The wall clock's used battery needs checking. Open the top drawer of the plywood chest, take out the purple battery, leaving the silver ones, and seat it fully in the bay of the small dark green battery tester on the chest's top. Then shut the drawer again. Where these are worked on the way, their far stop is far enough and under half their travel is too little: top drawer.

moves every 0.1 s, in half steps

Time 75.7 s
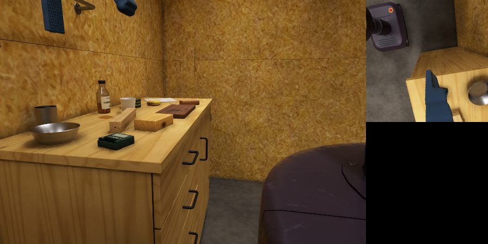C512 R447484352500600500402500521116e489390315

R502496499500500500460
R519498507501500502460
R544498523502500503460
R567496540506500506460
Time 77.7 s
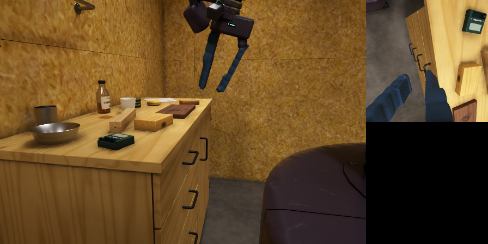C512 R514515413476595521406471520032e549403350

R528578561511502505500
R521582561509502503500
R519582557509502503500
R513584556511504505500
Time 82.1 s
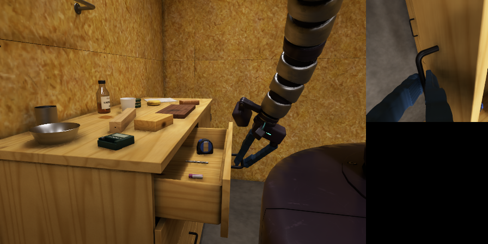C512 R547582446466588533411459519010e566469381

R608498479502498499500e579502489
R608496479e569508488
R599496480
R587498483
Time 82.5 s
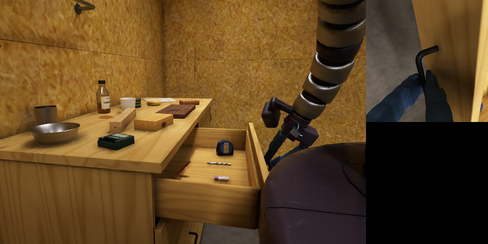C512 R569582442466588532411458519010e581470378

R569498488e545504492
R551498493e538498496
R531498496
R514498500
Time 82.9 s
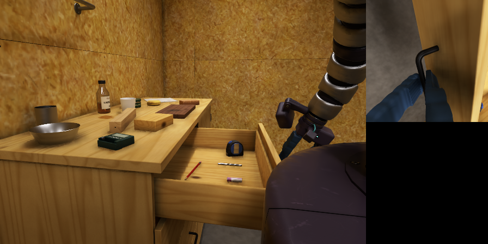C512 R579582439466588533411459519009e588470376

hold
hold
R506498501502498499517
hold
hold
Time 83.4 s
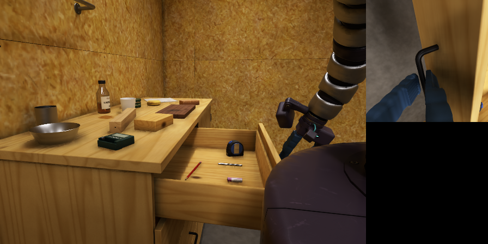C512 R580582440466588533411459519021e588470377

R503498498502498499500
R504492495
R512468485
R517440475501500497514
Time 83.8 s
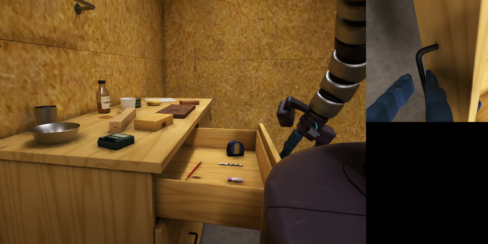C512 R581580439467588533410460518027e590467375

R512420468499498496500e517432457
R504412466497496492533
R488412467497496488500
R475408469499496484500
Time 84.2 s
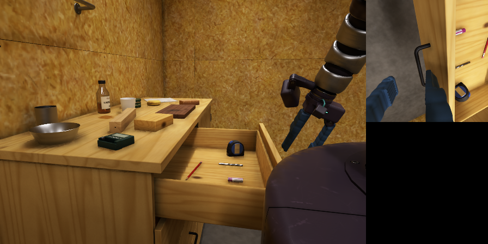C512 R582562433474591533407467517063e594449365

R449426474498494482500
R420454484496494483500
R397482494497494485500
R389492499498496487500
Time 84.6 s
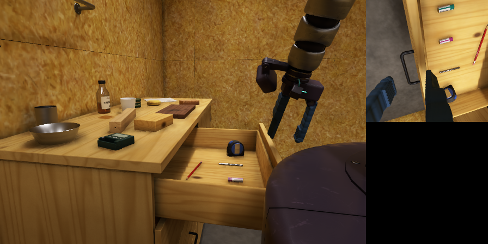C512 R566551429487594532403482514063e578432366

R389500499498496489500
R390510501499496488500
R402534500501496490500
R423562500500496493500
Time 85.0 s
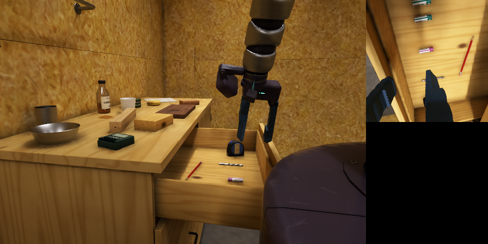C512 R546554430496595531401491513063e549431372

R449582503501498497500
R471596500502500499500
R487584499
R494562499
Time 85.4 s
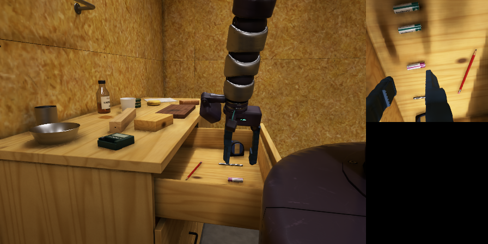C512 R535575430499595530401495512063e538447380

R499532498
R502512496
hold
hold
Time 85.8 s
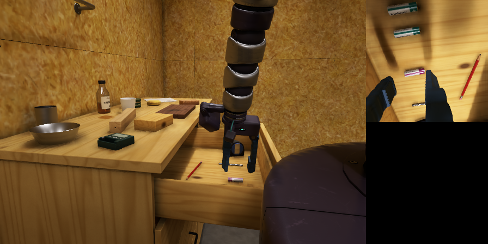C512 R535580430498595531401494512063e538451381

hold
hold
R502496499
R503494498
hold
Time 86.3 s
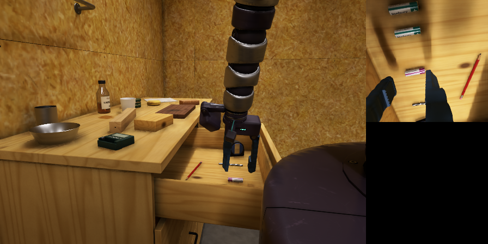C512 R535579430498595531401494512063e538451381

hold
R500498500
R501512504
R499528510
R499536513
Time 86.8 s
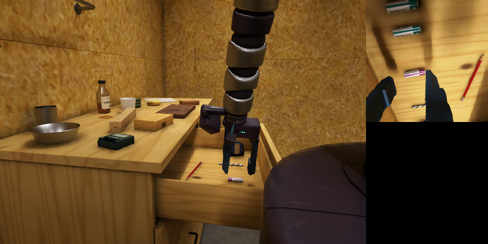C512 R535583432498595531401494512063e539454383

R499536513
R501532512
R501524509
R502512503
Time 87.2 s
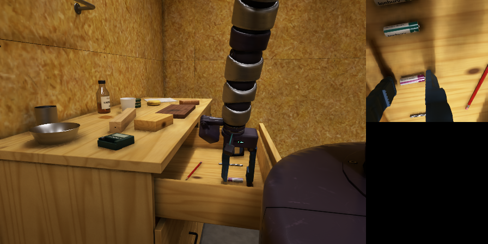C512 R535591435498595531401494512063e539462386

R503504501
hold
R502500499500500500481
hold
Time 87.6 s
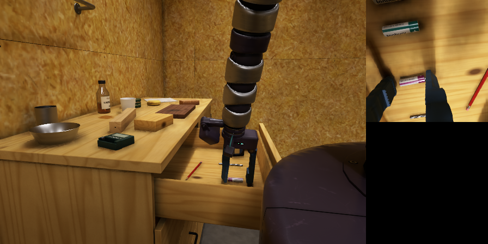C512 R535591435498595531401494512060e539462386

hold
hold
hold
R501500497500500500492
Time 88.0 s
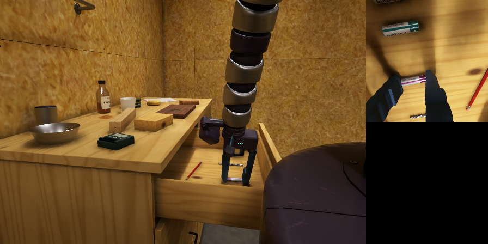C512 R535591435498595531401494512049e539462386

hold
hold
R501470497500500500490
R501436497502498499500
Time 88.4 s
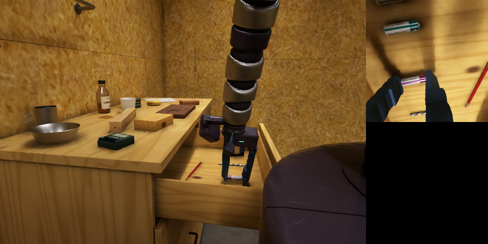C512 R535587435498595532401494512049e539461385

R492408496499484498500
R485398491497470495500
R477394487494456492500
R472400483492446491500
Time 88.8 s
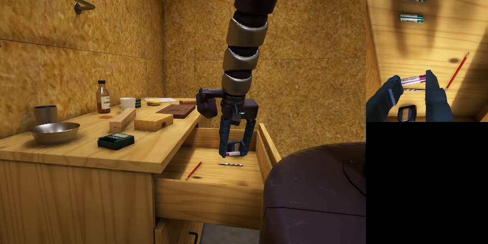C512 R531566433495595531401499486049e541443379

R467398483493442493500
R466398482494440492500
R463400481493438490500e500440474
R458410477493438490500
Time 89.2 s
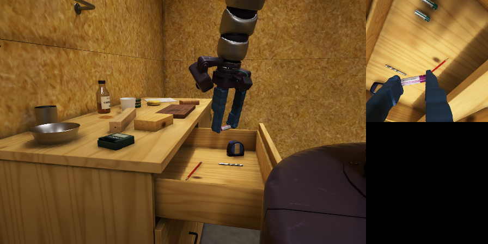C512 R524545430489597524417504444049e544428372

R450426475493438490500
R441444469493436490500
R433462468493436490500
R425478463495436489500
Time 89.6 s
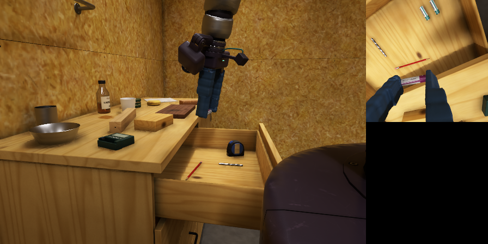C512 R510534423487598514453507412049e539421368

R420490459496438491500
R420494462496440491500
R421496461494440492500
R420498462496438491500
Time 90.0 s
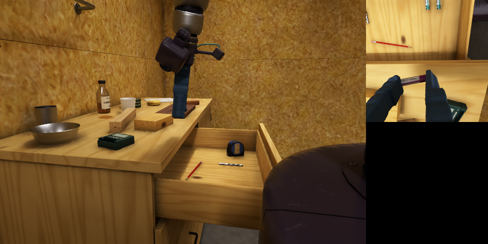C512 R492534415490599506499506400049e524421368

R423500460496438491500
R421498461497438492500
R421494464497440492500
R421496461497440492500
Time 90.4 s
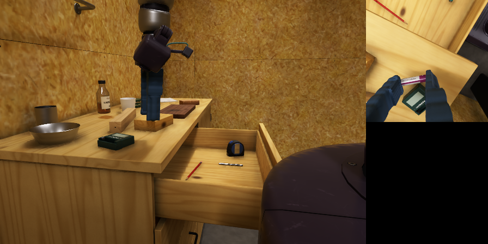C512 R477534408495600500540502408049e507423366

R420498462497440492500
R425498463497440492500
R428500464499444491500
R433506468500448493500
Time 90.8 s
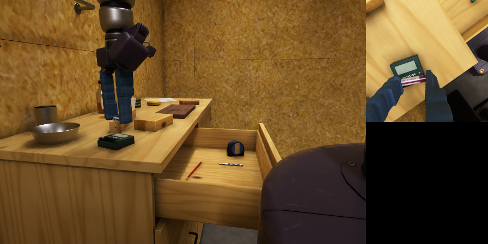C512 R458534399504600497579495439049e488426361

R456522477499466496500
R481530489499484498500
R496518498
hold
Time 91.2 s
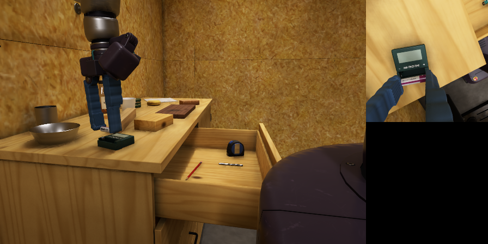C512 R454540398506600497586493449049e480431360

R502496496501500502500
hold
hold
hold
R501508502
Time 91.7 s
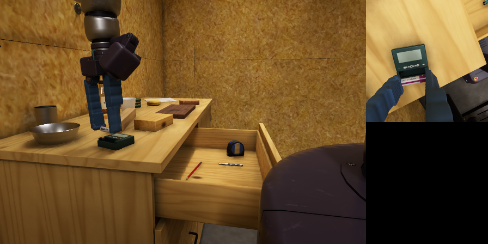C512 R454539397506600497586494450049e480431360

R501520504500502500500
R501524504
R500520500501502502500
R502512499
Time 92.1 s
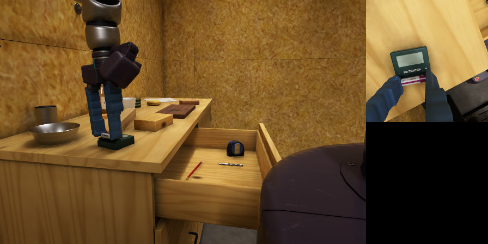C512 R453545399506600496585493449049e479435362

R503504498501500502510
R501500497500500500505
R501500497500500500500
hold
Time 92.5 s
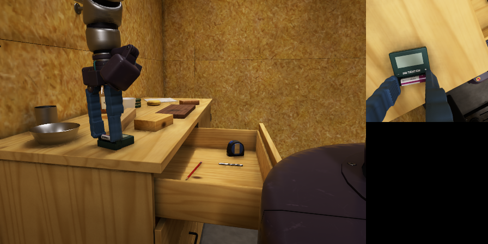C512 R453546399505600497585494448054e479435362

R501498497
R501488497
R501476497
R496472498
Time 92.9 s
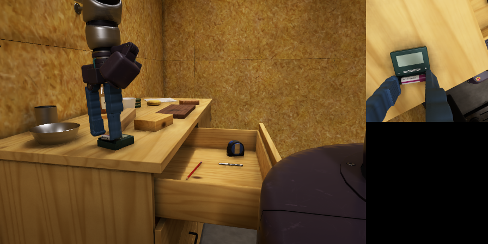C512 R453544399505600497585494448054e480434361

R490480499
R479490502
R473496503
R479502502
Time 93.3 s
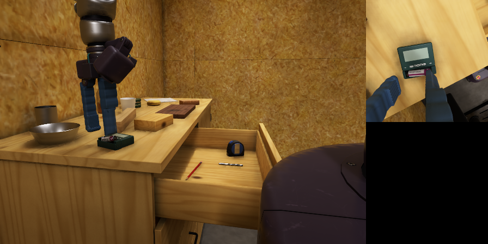C512 R450541399505600496585494448054e476435361

R492508498
R501512497
R501518497
R501520497
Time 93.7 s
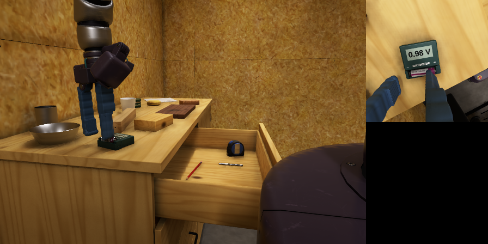C512 R448545399505600496585494448054e475437361

R502520499
R502514499
hold
hold
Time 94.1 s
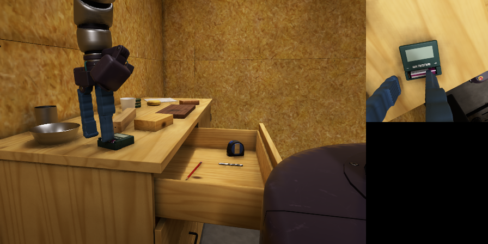C512 R448546399505600497585494448054e475438362

R502514496
hold
R503514498
R503514501
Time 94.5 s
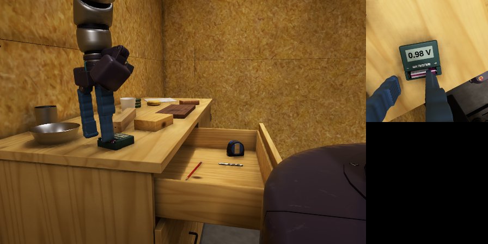C512 R448546399505600497585494448054e475438361

hold
R504514499
hold
hold
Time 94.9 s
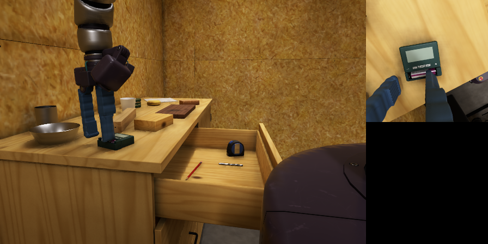C512 R448546400505600497585494448054e475438362

hold
hold
hold
hold
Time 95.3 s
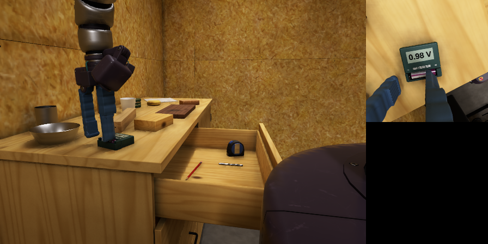C512 R448546400505600497585494448054e475438362

R502484496
R511456498497506502500
R547450505497524507500
R584466511494542509500
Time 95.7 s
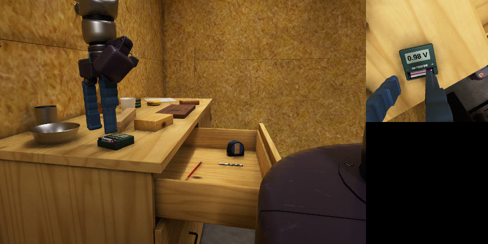C512 R450541400504600496583495445054e481432362

R600486518492554510500
R603498518491556511500
R606500519491558511500e614500528
R605500521492558510500
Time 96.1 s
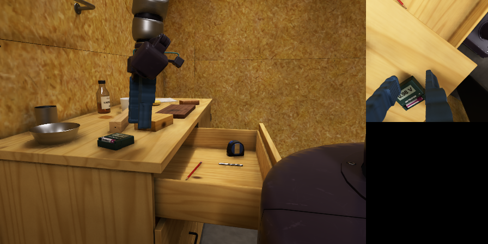C512 R474539405491599491550497414054e506428369

R602504516491556508500
R605502517491554508500
R606504519494554509500
R607504520494556509500
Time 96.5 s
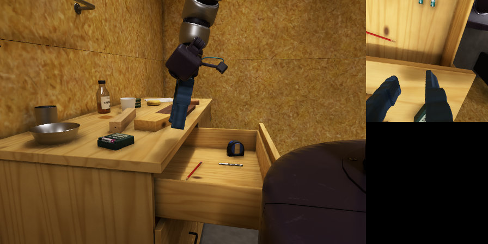C512 R497540410480598492510494401054e532429372

R603504521492554510500
R601506519492554510500
R604506520494552509500
R606508519494552509500
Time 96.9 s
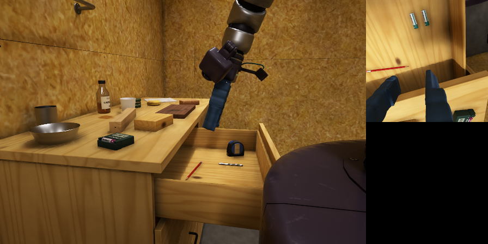C512 R519542415470595497470488405054e555432371

R604510520494552509500
R604512520493550507500
R605512521493550507500e572516493
R604512523496550508500e573516498
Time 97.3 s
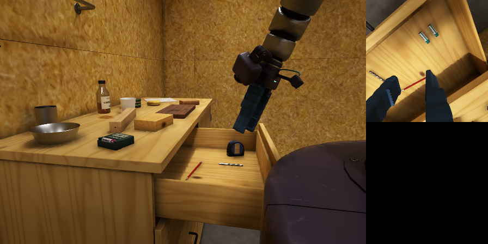C512 R542545420463593505437479425054e573437368

R603512521496550508500e565520490
R603510521496550508500e561520491
R603512521494552509500e556524494
R603512521494550506500e547524495
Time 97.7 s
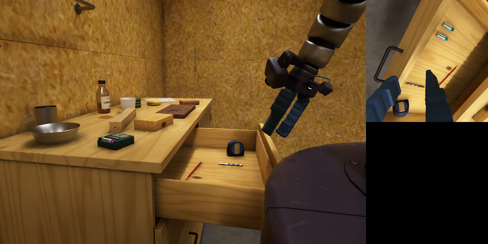C512 R565549425460590516415470456054e587442366

R604512523494550506500e548522497
R599516523496550508500
R593534525496550508500e535544506
R576552529496548505500e528548513
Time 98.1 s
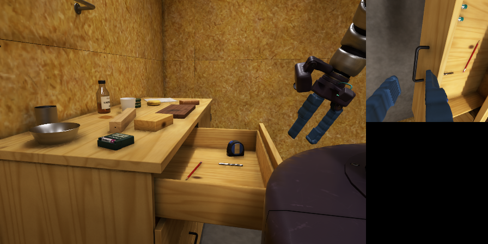C512 R585552430461589525408463487054e596450367

R543578525497538502500e509562521
R508594519498526501500
R486596519500518500500
R481594515501514497500
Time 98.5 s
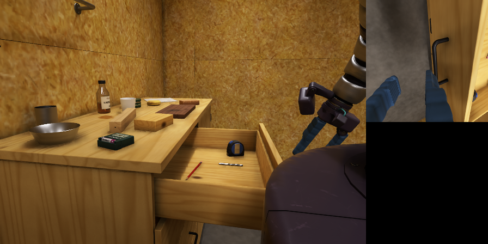C512 R592573436464588531410458513054e597466373

R482572512502510496500
R486550507502508499500
R491520504502504499500
hold
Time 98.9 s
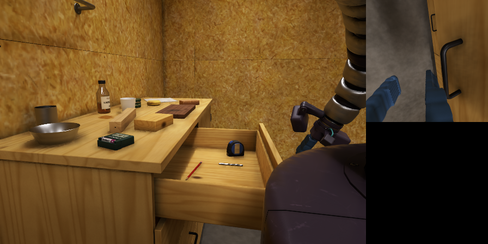C512 R590585438466588533411458519054e594475376

hold
hold
hold
hold
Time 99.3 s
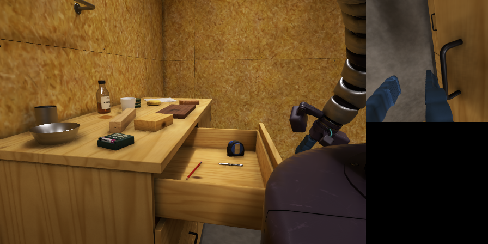C512 R589585438466588533411459518054e594474376

R496498498
hold
hold
hold
R474496505
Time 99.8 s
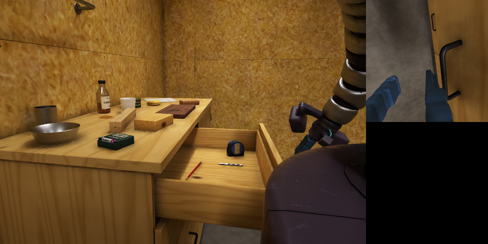C512 R589585438466588533411459518054e594474376

R447496511
R423496515
R400494518
R386492520
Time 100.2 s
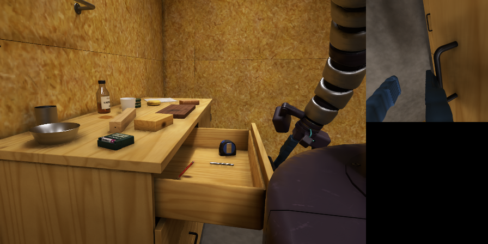C512 R578586441467588534410460519054e586471378

R386492520
R386492520
R389492521
R386492523
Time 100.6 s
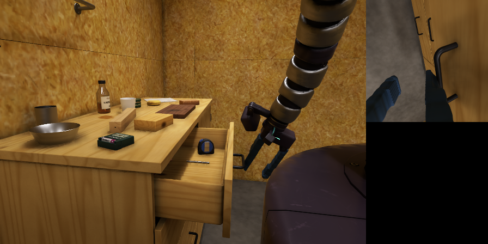C512 R554586445468589533410460519054e571469383

R387492522
R387490522
R389490521
R401492517
